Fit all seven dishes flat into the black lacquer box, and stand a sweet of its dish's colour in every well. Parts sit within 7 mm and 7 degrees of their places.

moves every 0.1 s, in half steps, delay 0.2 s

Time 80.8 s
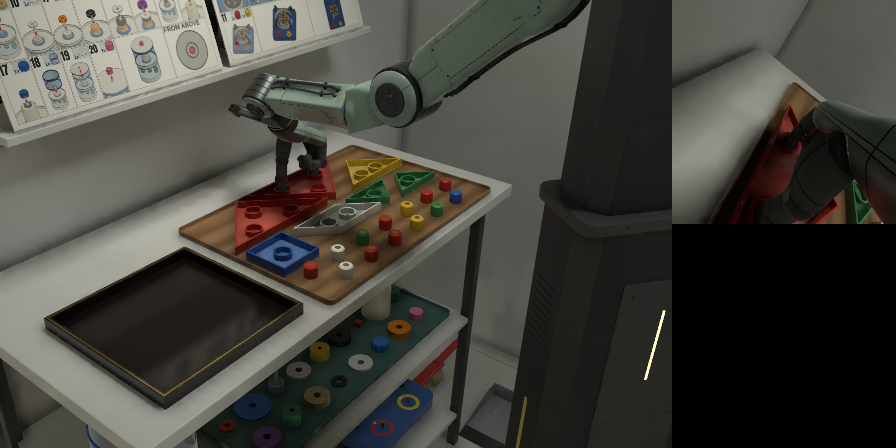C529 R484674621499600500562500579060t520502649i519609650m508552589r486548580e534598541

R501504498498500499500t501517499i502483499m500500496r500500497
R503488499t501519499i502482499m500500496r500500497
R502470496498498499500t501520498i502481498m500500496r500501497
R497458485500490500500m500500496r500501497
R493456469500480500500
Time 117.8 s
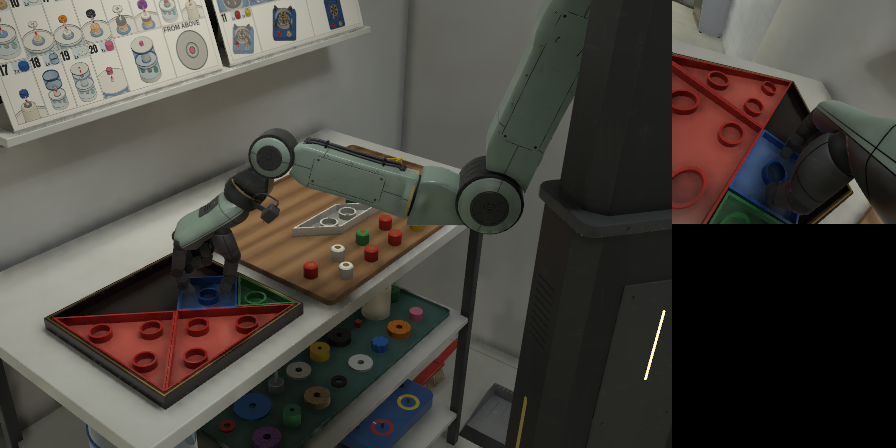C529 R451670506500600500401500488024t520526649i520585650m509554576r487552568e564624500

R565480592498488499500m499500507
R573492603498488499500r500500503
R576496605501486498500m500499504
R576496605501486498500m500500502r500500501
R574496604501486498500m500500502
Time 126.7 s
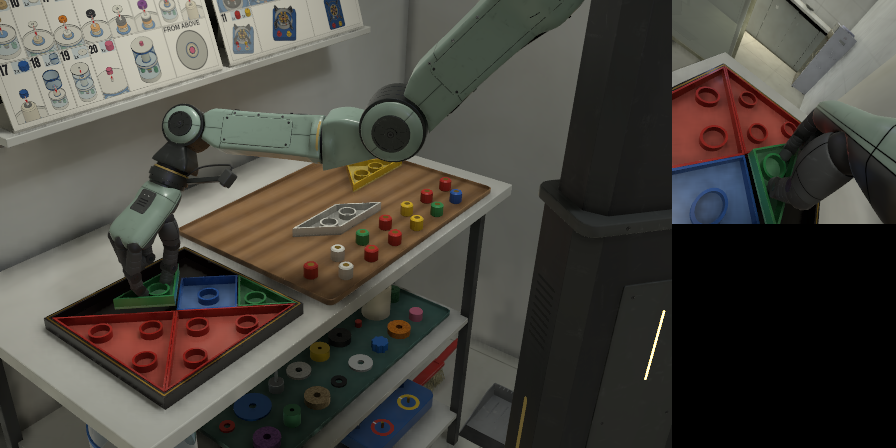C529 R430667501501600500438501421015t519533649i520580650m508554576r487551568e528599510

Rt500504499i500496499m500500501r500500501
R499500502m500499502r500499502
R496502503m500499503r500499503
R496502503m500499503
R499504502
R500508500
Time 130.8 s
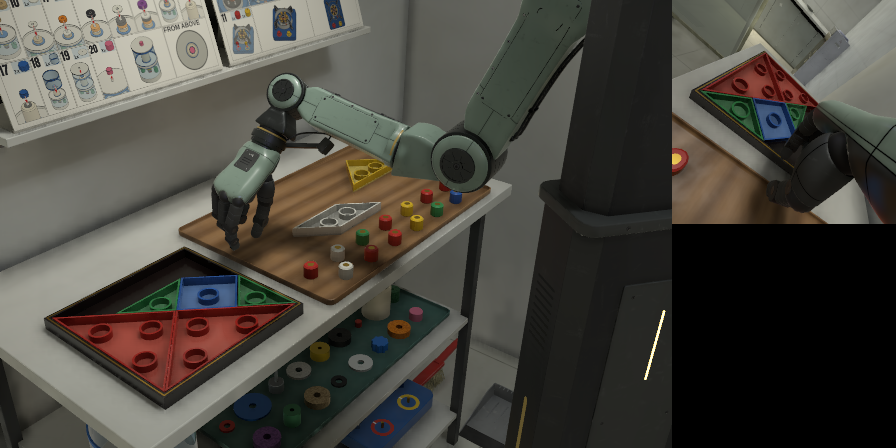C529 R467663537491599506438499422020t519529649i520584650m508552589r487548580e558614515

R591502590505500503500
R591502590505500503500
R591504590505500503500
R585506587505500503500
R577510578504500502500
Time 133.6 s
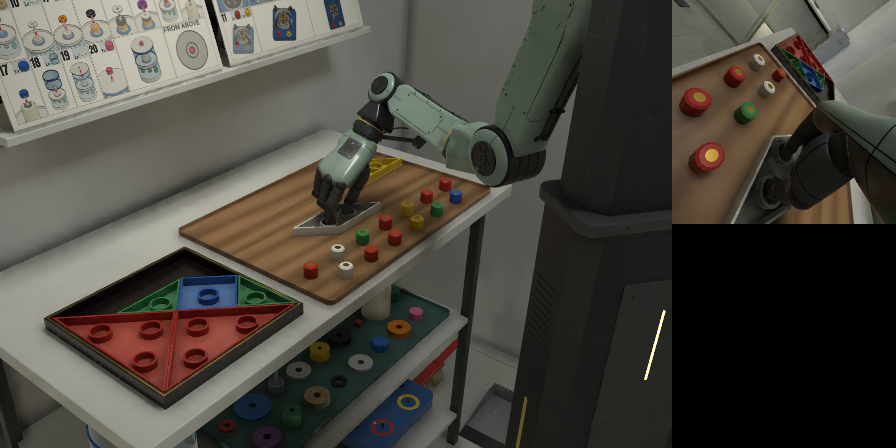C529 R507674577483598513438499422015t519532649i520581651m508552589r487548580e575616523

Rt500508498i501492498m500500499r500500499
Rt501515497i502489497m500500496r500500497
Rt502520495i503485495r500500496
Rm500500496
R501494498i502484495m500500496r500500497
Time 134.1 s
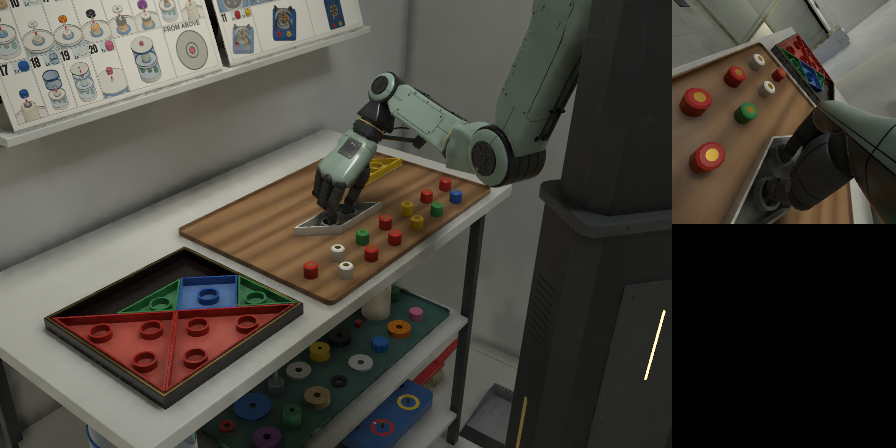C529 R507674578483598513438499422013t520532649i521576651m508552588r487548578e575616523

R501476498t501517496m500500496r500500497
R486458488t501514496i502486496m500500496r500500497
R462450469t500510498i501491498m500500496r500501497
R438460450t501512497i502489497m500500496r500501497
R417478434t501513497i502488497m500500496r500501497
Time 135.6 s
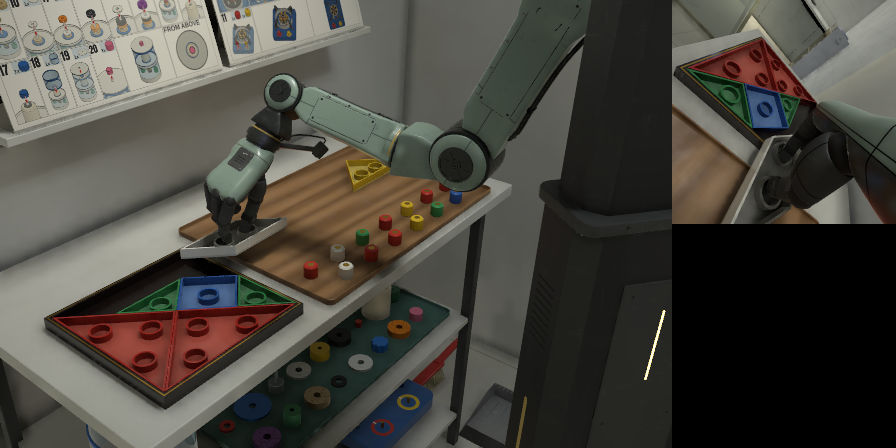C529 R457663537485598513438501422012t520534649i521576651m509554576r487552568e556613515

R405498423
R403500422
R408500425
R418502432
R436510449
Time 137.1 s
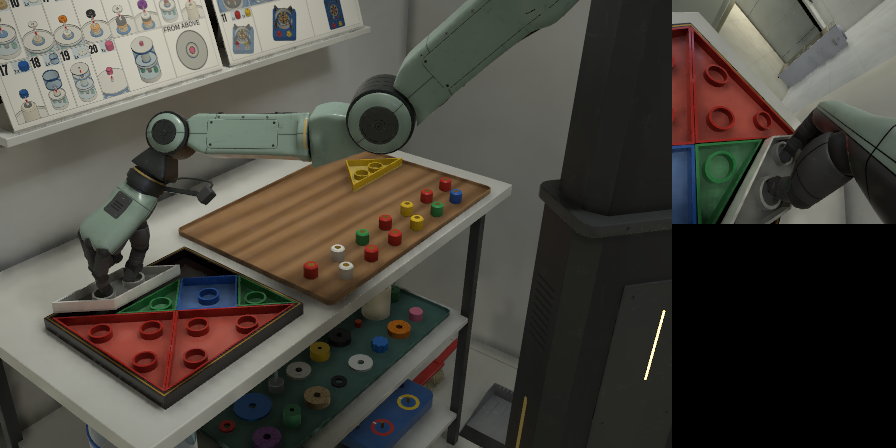C529 R415667502484598513438500422012t520534649i521576651m509554576r487552568e523595508

R500512500
R501516498
R501518498
R499520497
R497514496
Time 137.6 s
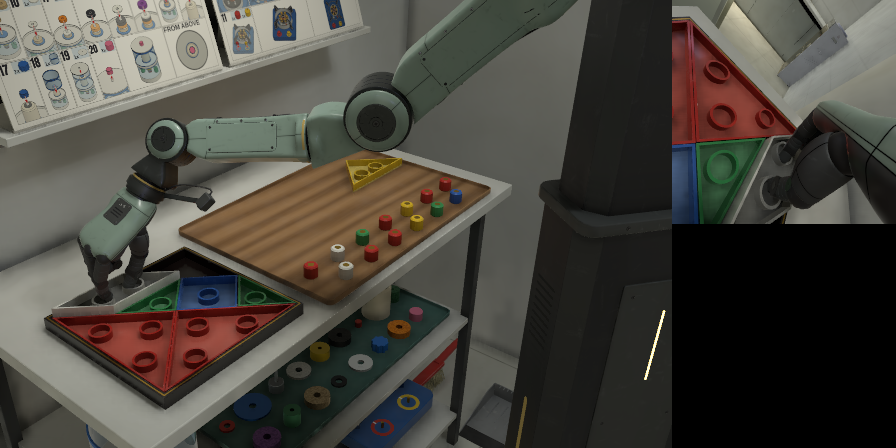C529 R414671502484598513437500422012t520534649i521576651m509554576r487552568e522594507

R497506496
R498502499
R500502500
hold
hold
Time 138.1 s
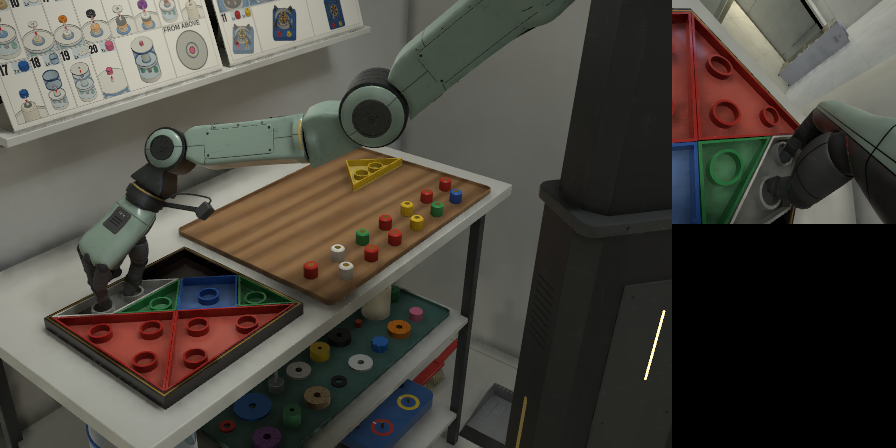C529 R414674502484598513437500422012t520534649i521576651m509554576r487552568e520592507

Rt501508498i501492498
Rt501500500i500499500
R500500500t500499500i500501500
hold
Rt500499500i500501500
Ri500501500
Rt500495500i499505500m500500501r500500501
Rt500493499i499509499m500499506r500498505
Rt500495500i499509499m500499505r500497508
Rt500499500m499499509r500497508
Rt500502500i500500499m499500507r500499506
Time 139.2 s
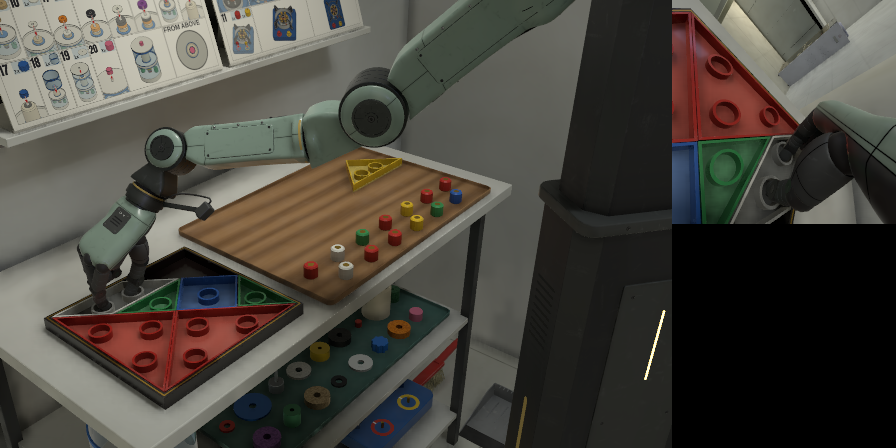C529 R414674501484598513437500422021t520528649i520582651m509553578r487552569e520592507

Ri500498500m499500507r500499504
Ri500497500m500500503
R500498500m500500502r500500502
R500486500
R501468498
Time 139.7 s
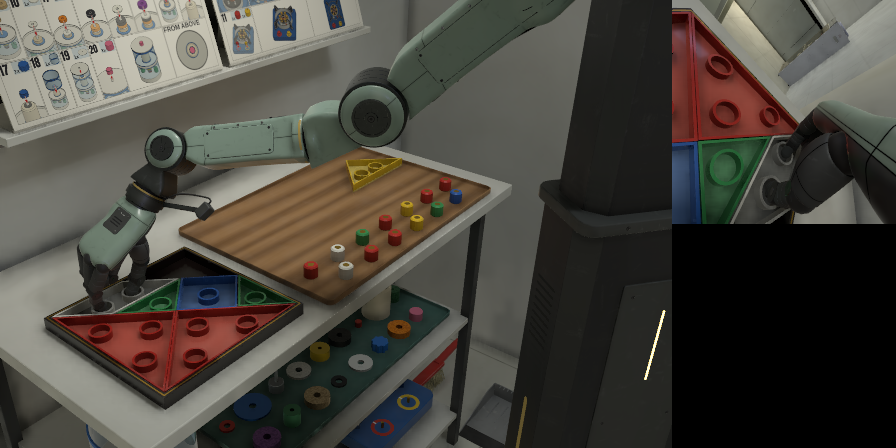C529 R414674501484598513437500422023t520527649i520586650m508552588r487548579e520592507

R513458514
R532458542
R552468565
R566480586
R575492598
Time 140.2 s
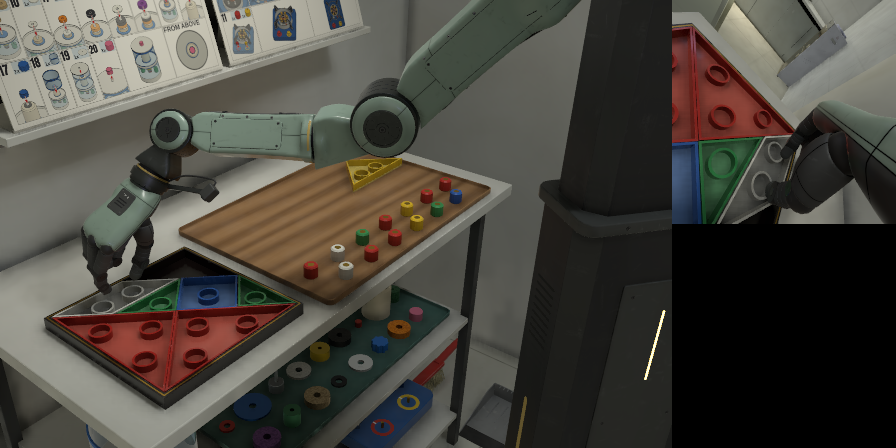C529 R417665505483598513437500422022t520527649i520585650m508552589r487549580e526597508

R579496600
R579498600
R579498600
R579496600
R578496601
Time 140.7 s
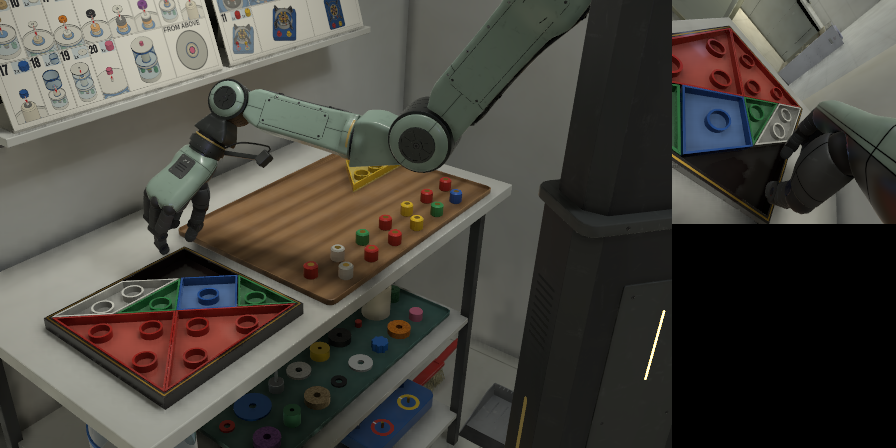C529 R437662531483598513437499422022t520527649i520585650m508552589r487549580e542606517

R578496601
R578496601
R580496602
R581496601
R576496596
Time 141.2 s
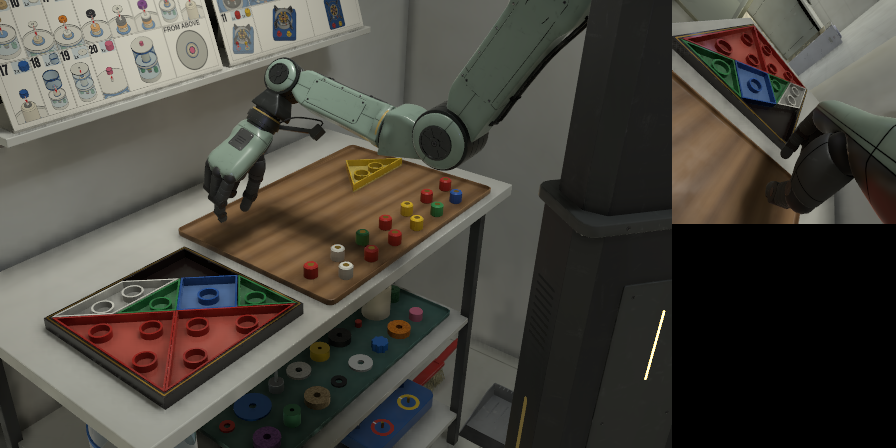C529 R459660559483598513437499422022t520527649i520585650m508552589r487549580e552609526

R569496588
R556496574
R541498555
R527500534
hold
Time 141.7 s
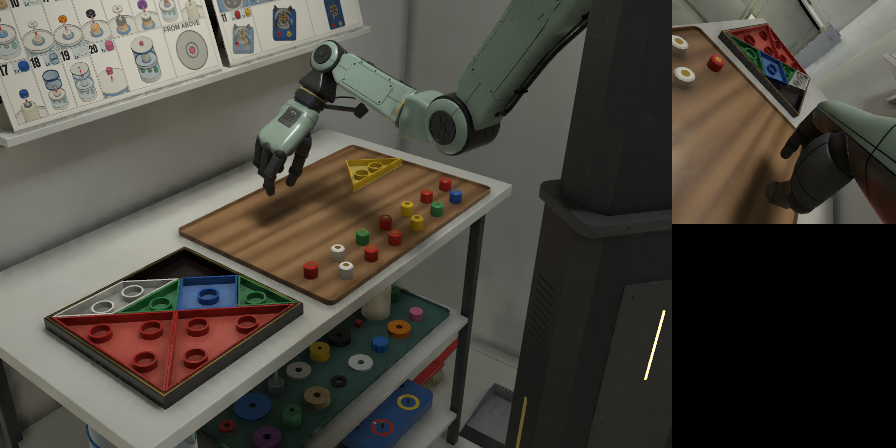C529 R479659583483598513437499422022t520527649i520585650m508552589r487549580e558607536

R503498504
hold
hold
hold
Re499506502
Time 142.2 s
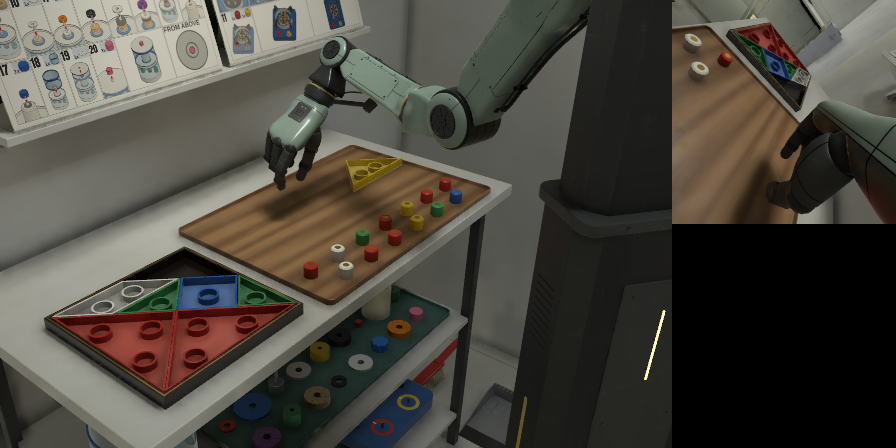C529 R482659588484598513437500422022t520527649i520585650m508552589r487549580e559606539

Re499514502
R500498500e499522502
Re496528503
Re495532504
Re495532504
Re495532504
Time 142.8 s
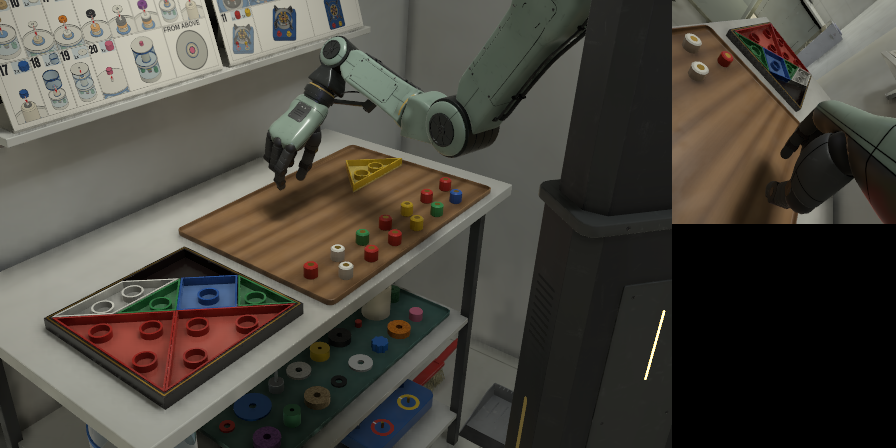C529 R482659588484598513437500422022t520527649i520585650m508552589r487549580e558611539

Re495532506
Re495530506
R498502499e495526506
Re495520504
hold
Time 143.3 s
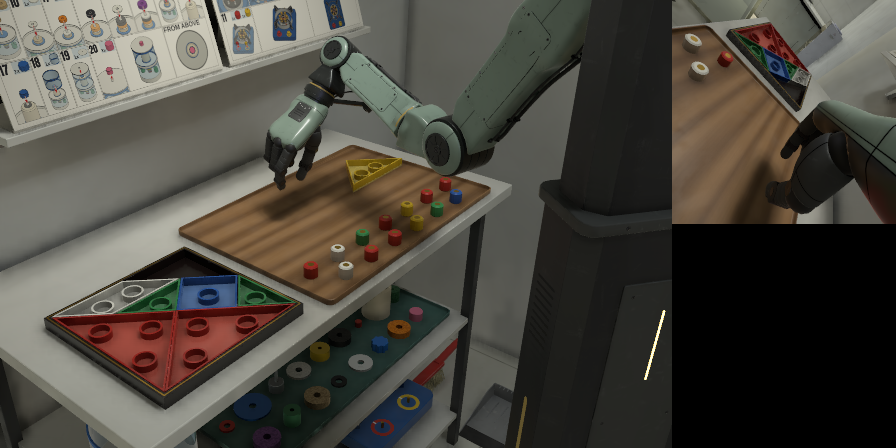C529 R482659588484598513437500422022t520527649i520585650m508552589r487549580e557620540

Re499506502
hold
hold
hold
hold
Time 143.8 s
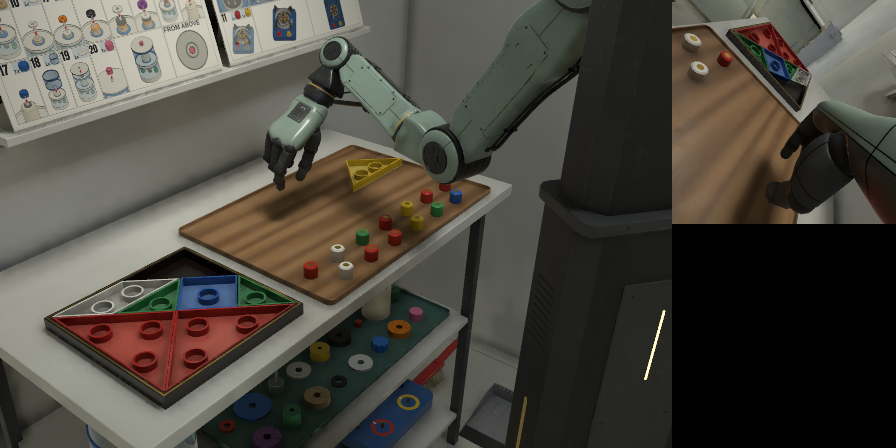C529 R482659588484598513437500422022t520527649i520585650m508552589r487549580e557623541

R513502514t500502500i500499500
R527504530
R540506548t500507499i501494499m500500499r500500498
R554508562t500501500i500498500m500501501r500499500
R567508575t500503500i500497500m500501500r500500499
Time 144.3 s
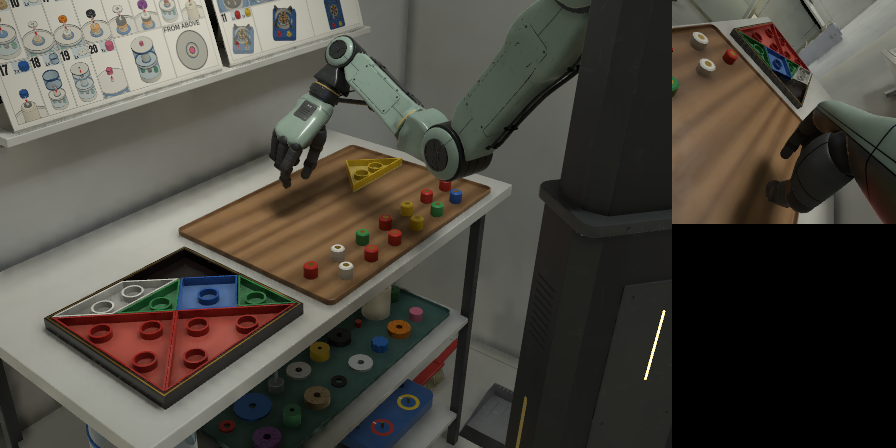C529 R486659592484598513437500422020t520529649i520585650m508552589r487549580e558623542

R573508585t500507499i500493499m500500498r500500498
R576508587t500499500i500501500m500500501r500500501
R576506589t500497500i500502500
R576508589501500498500r500500502
R575508586
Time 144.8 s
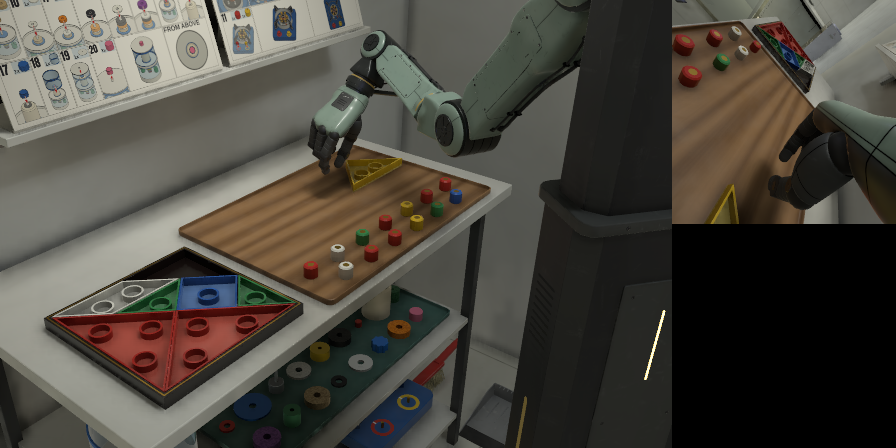C529 R505662614483598513437499422013t520534648i520580649m508552588r487548579e564617555

R568510578
R558512566
R537520542
R517526520
R503518506
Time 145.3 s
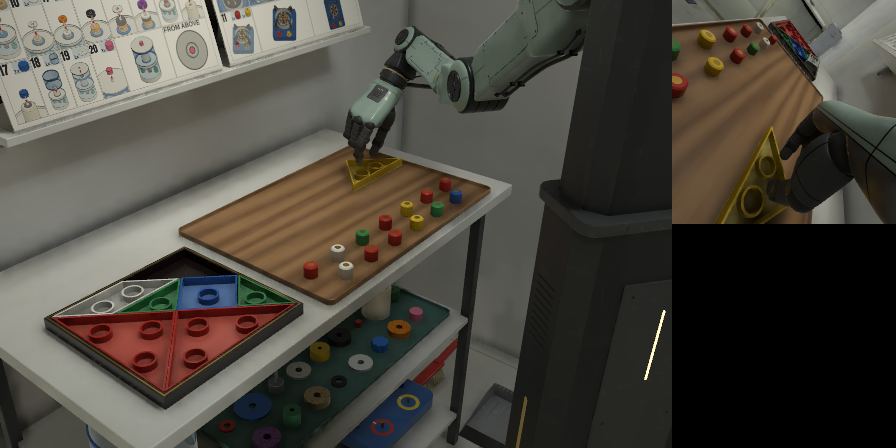C529 R524665636483598512437499422018t520530648i520583650m508552590r487548580e570603572

hold
hold
R503500499
R500502500
R498512499
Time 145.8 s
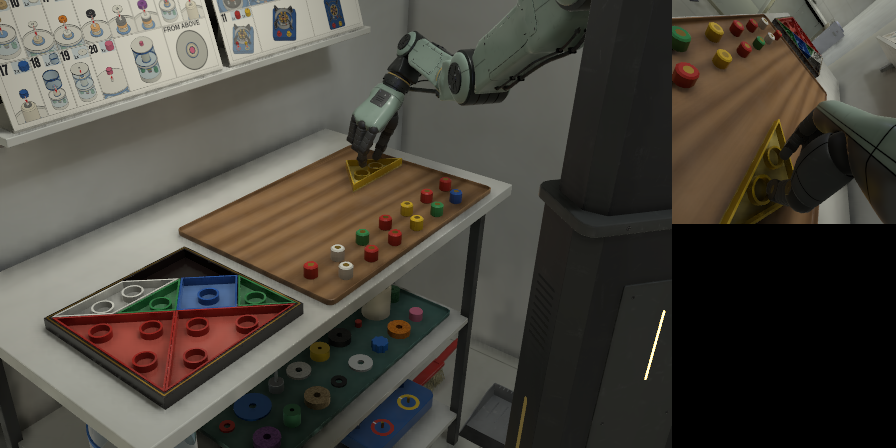C529 R525668637484598513437500422018t520530648i520583650m508552590r487548580e571600574

R498522499
R500524500
R500520500
R500514500
R499508502
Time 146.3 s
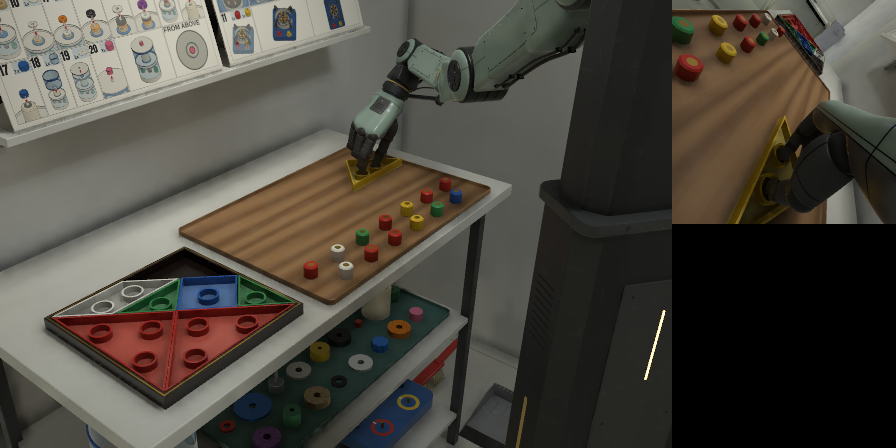C529 R525673637484598513437500422018t520530648i520583650m508552590r487548580e570599575

R500504500t500501500
Rt500507499i500495499m500500498r500500498
Rt501512498i501489498m500499496r500500496
Rt501514497i502487497
Rm500500496r500500496
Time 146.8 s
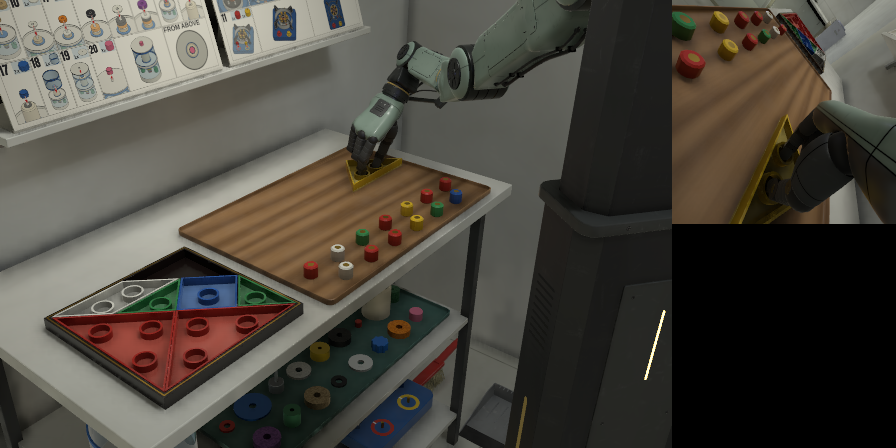C529 R525674637484598513437500422015t520533648i520581649m508553589r487548579e570599575

Rt500509498i501490498m500500496r500500497
R500500500m500500496r500500497
R503484499t501510498m500500496r500500497
R499468497t501509498m500500496r500501497
R486462484500502500500t501505499i501496499m500500496r500501497
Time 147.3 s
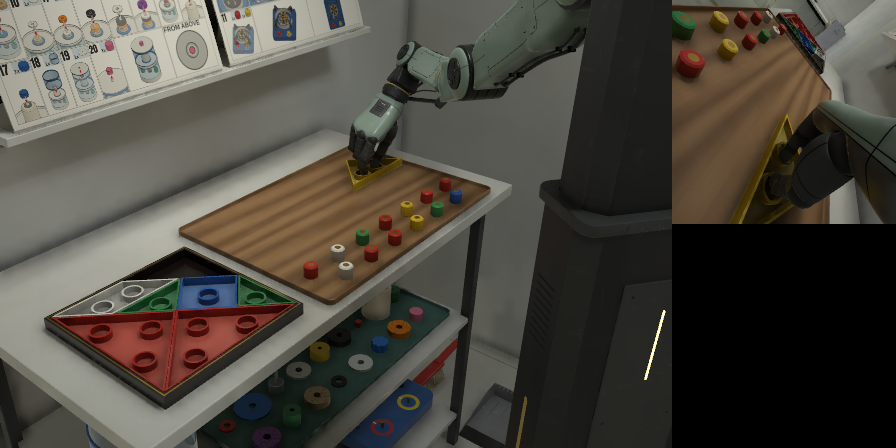C529 R525674637484598513437500422007t520538647i521576649m508552582r487548573e570599576

R475462466500506500500t501506499i501494499m500500496r500501497
R467468456500508500500t501508498i501493498m500501497r500501497
R454480445500510500500t500510498i501491498
R446490431498514499500t500511497i501489497m500502499r500502499
R438496420497516501500t501512497r500502499
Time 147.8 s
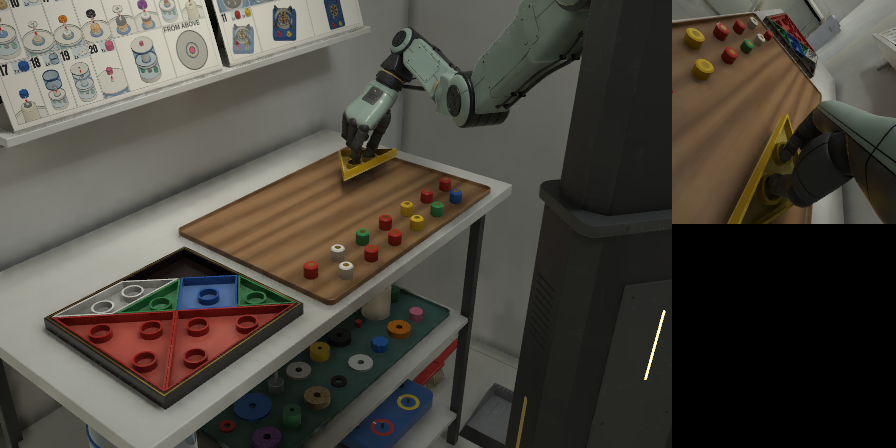C529 R519664629485598514433501426007t520538648i521576649m508553577r487550569e570608567

R431498412499516502500t501513496i502487496
R425500405500518500500
R425500405500518500500
R425500405499518502500
R427502406499520502500
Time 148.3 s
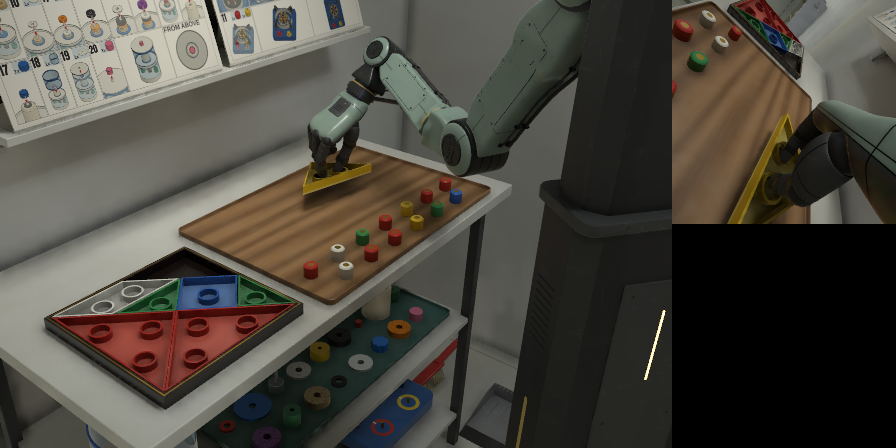C529 R500663606488598517422501438007t520539648i521576649m508554576r487552567e566623547

R428500404499520502500
R426500403499518502500
R424500404499518502500
R425500405499518502500
R425500405499518502500
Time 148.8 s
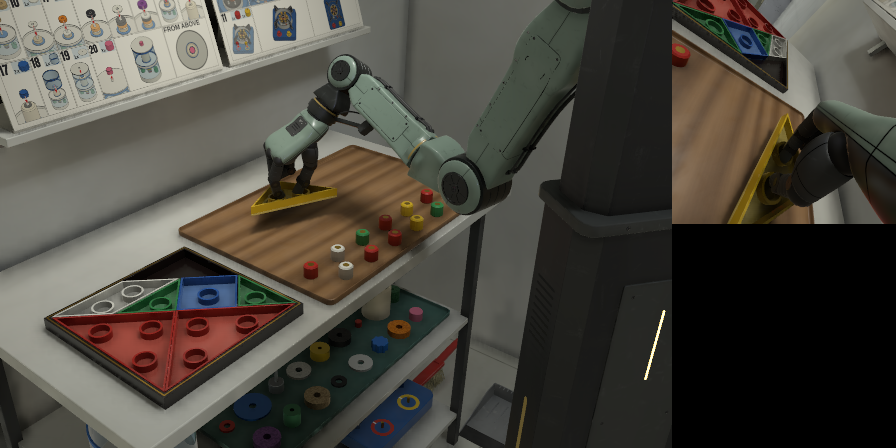C529 R479663579491598518412501453007t520539648i521576649m508554576r487552567e564631528

R425500405501518503500
R425500405501518503500
R427498406499518502500
R425498405499518502500
R425500407501518503500
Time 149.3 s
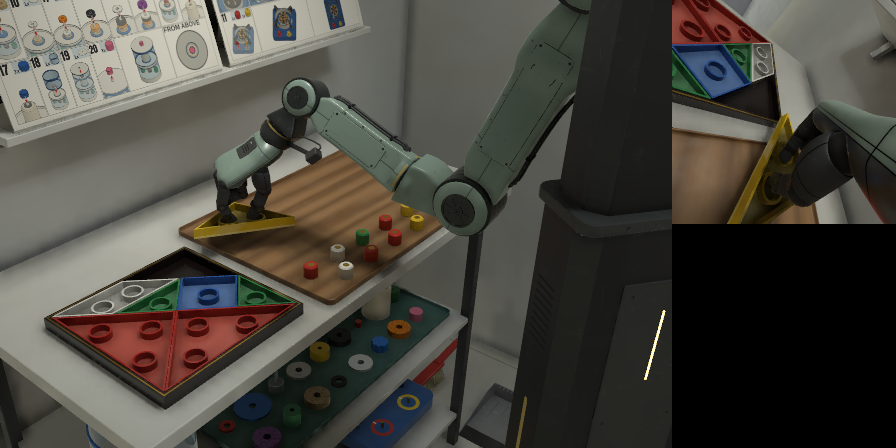C529 R459663552495598520404501470007t520539648i521576649m508554576r487552567e560634515

R429502411501518503500
R437506418500516500500
R451512438500512500500
R469520464499506502500
R486518484499502502500
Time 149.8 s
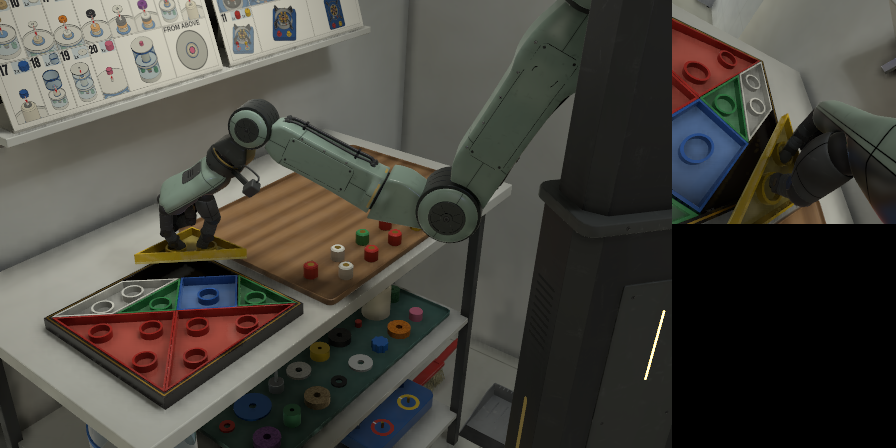C529 R440664528498598521401501487007t520539648i521576649m508554576r487552567e551632506

R497508496
hold
R500500500
hold
hold
R502500501
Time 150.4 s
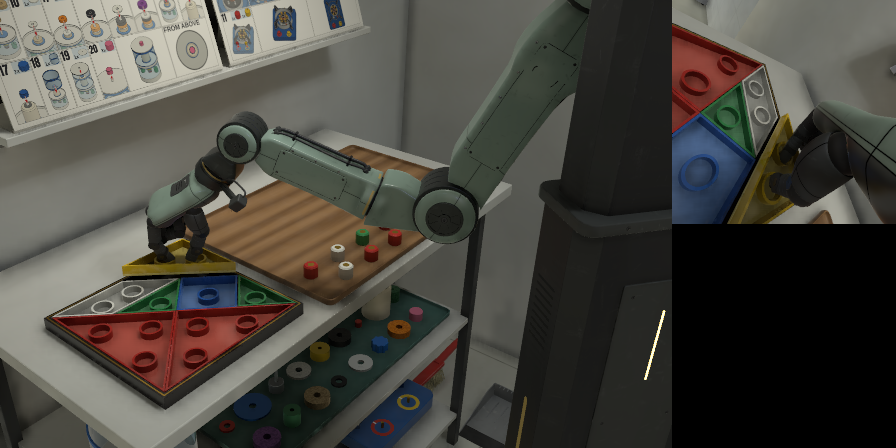C529 R437667524498598520401500489007t520539648i521576649m508554576r487552567e549631504

R502502501500502500500
R500504500
R500508500
R502514501
R502520501
R500520500
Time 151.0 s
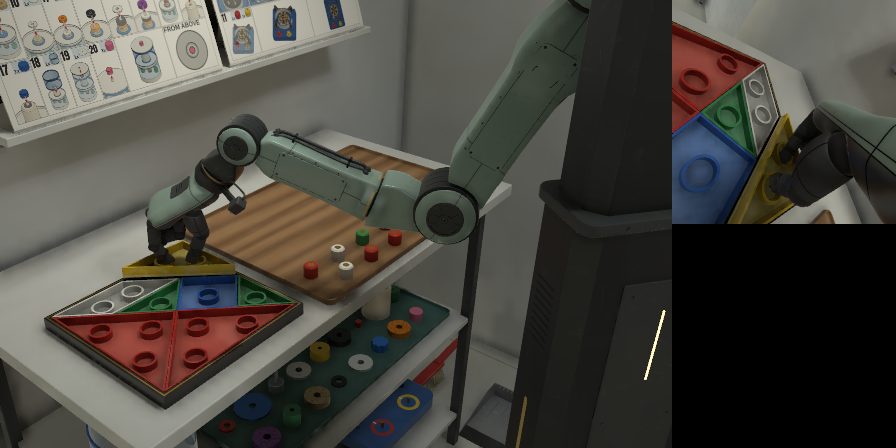C529 R437669525498598520401500490007t520539648i521576649m508554576r487552567e549631504

R498516499
R501512498
R500506500
R500502500
R500502500
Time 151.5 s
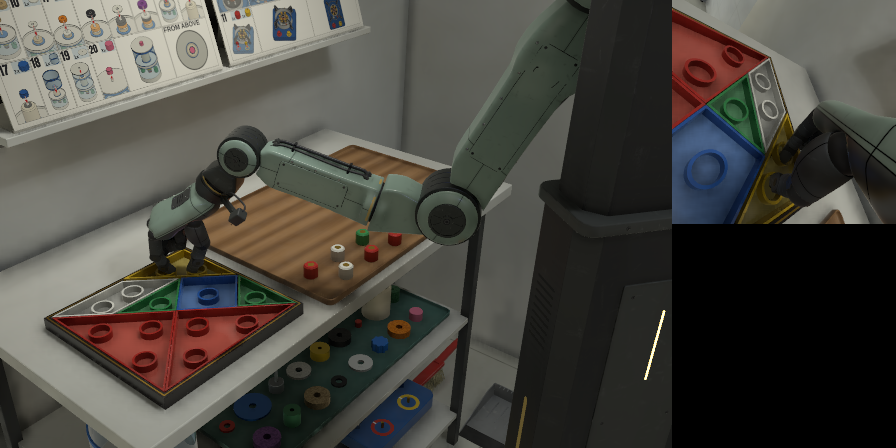C529 R437674524498598520401501490007t520539648i521576649m508554576r487552567e550631504

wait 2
Rt501510498i501491498
Rt500503499i500497499
Rt500499500i500501500
hold
Rt500499500i500501500
Ri500501500
Rt500498500i499503500
Rt500498500
R500500500t500498500
Rt501498500i500502500
hold
Rt501500500
R500496500t500501500
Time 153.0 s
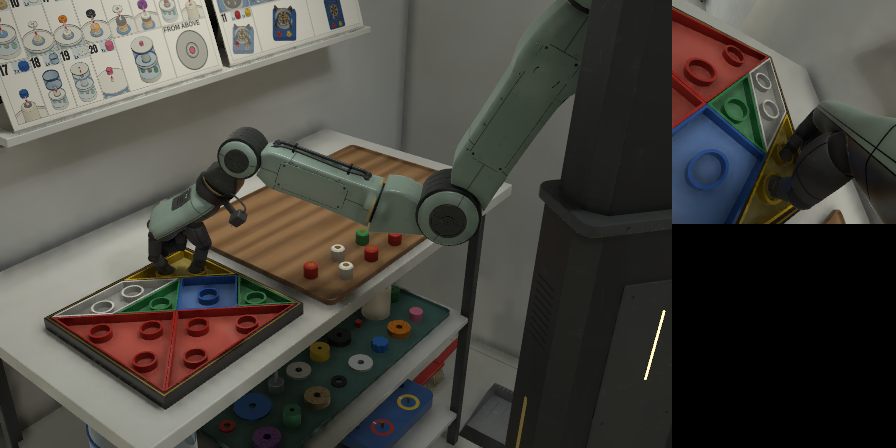C529 R437674524498598520401500490014t520534648i520580649m508554576r487552567e550632504

R500488500
R500480500t500498500m500499504r500498504
R500474500t500496501i500500501m500498508r500499506
R500476500m500498509r500499506
R500484500i500500501m500499508r500499507
Rt500499500m500500506
